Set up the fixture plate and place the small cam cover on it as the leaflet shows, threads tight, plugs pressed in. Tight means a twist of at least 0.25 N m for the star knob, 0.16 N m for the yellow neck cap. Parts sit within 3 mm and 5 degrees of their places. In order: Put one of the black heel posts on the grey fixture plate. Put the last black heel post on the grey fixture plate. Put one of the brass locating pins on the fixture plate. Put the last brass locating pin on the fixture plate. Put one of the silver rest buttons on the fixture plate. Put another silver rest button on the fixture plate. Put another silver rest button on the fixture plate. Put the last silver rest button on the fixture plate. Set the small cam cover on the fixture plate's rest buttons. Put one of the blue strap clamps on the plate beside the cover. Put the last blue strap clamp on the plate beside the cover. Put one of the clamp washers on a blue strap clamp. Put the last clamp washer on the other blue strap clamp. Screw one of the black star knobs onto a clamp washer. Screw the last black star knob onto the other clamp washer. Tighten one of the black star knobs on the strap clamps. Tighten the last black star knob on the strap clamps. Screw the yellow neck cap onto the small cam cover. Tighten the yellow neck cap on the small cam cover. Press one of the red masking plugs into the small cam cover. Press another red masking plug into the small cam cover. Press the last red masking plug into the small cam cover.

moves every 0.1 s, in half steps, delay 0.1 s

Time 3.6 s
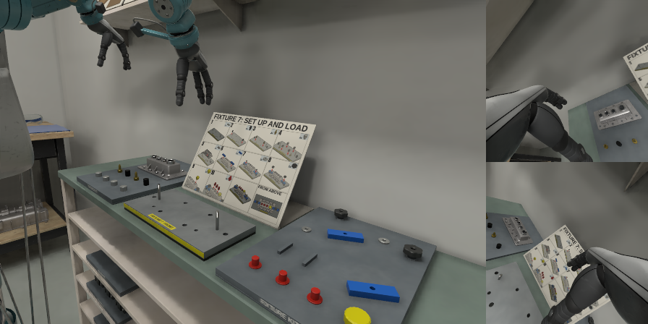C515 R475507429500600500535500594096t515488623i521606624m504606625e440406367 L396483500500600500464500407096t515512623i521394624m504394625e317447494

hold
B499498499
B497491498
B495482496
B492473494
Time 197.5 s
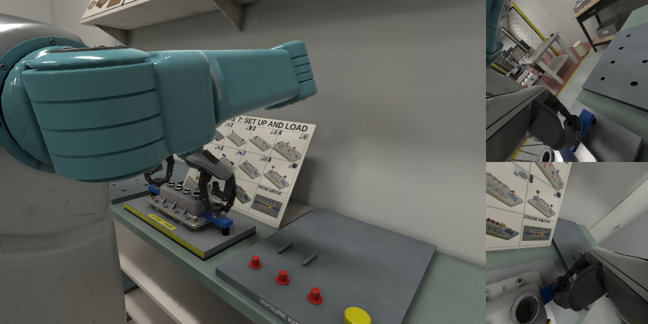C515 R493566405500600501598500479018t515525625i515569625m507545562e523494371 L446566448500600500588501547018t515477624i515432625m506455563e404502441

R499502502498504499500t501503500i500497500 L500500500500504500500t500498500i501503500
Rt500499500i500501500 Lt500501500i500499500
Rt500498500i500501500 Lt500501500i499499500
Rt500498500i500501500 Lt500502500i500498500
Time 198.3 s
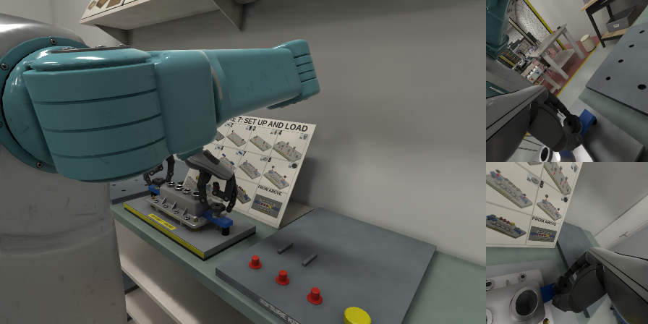C515 R493567406500600500600500499026t514519625i515576626m507544564e523493371 L446566448500600500578501563027t515482624i515425626m506456564e404503441

R500498500500398500500m500499507 L499498502500406500500m500500506
R500500500500398500500m500500505e551474444 L500500500500406500500m500500505e439504518
R500500500500398500500 L500500500500406500500m500499504
R498500499499398502500m499501502e558484423 L500500500500404500500
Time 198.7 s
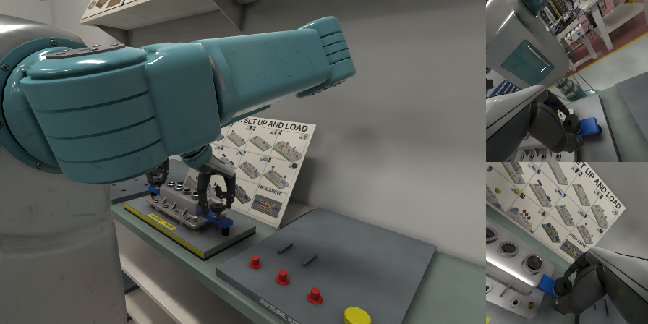C515 R493567406500600500573500569029t515516625i515577626m507543573e532488361 L446566448499600500519500598029t515484624i515422626m506457572e394504445

R498500499499396502500 L500500500499404497500
R500498500500396500500m500500501e546488416 L498500499499406497500e403492504
R503500499502400501500 L498500499498406499500
R502500501501406503500e509464457 L500500500500412500500e421482494
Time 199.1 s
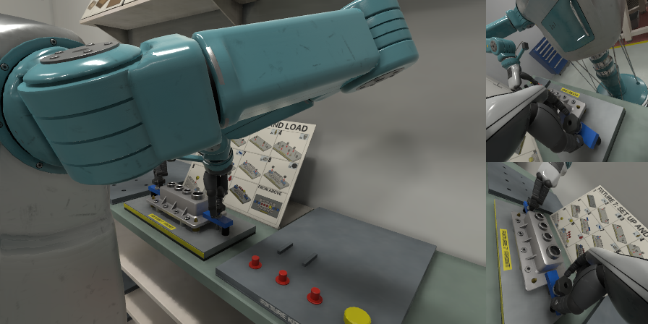C515 R493566405501600499504500600029t515516625i515577626m506543574e543485344 L446566448500600500450500587029t515484624i515422626m506456574e375504447

R500502500498412503500 L500500500501420498500
R502498501499430502500 L498500499499438497500
R504496505502458501500e462448522 L498500499499460497500
R503498506502474501500e486484508 L500500500500474500500e485482494
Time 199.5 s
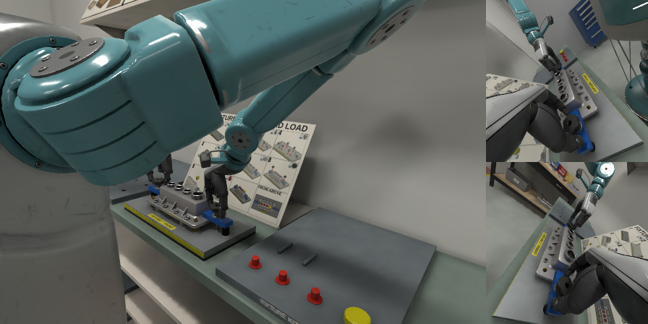C515 R493566405501600500448501586029t515516625i515577626m506543574e540473341 L446566448500600500413500549029t515484624i515422626m506456574e360500445

R502500504500478500500e511518497 L501500498500478500500
R502500501500476500500 L500498500500478500500
R498500499500476500500 L497500501500480500500
R500500500500476500500 L500500500500480500500
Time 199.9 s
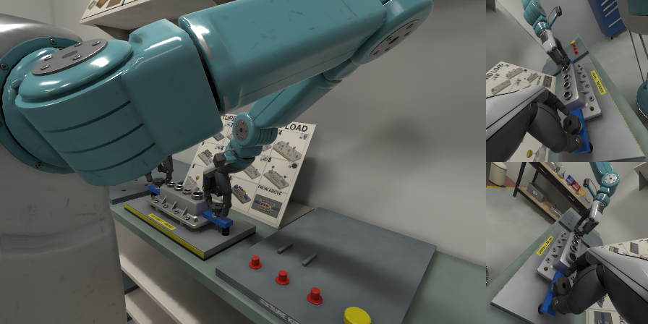C515 R493566406500600500435500576029t515516625i515577626m506543574e542476340 L446566448500600500406500534029t515484624i515422626m506456574e358497444

R500500500500476500500e523554488 L500500500500480500500
R500500500500476500500 L500500500500478500500
R500500500500466500500e517562494 L500502500500468500500
R500500500500450500500e514582504 L500500500502454501500
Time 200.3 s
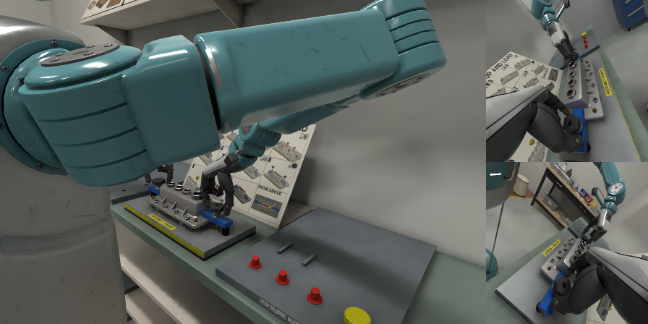C515 R493566406500600500419500559029t515516625i515577626m506543574e548490337 L446566448500600500401500513029t515484624i515422626m506456574e356493443

R503502499500442500500 L498500499500446500500e499470495
R503502499500436500500e498526515 L499502497497444501500e489504498
R497498501500430500500e483534541 L500500500500436500500e486538504
R497500501500426500500 L500500500500430500500e494556506
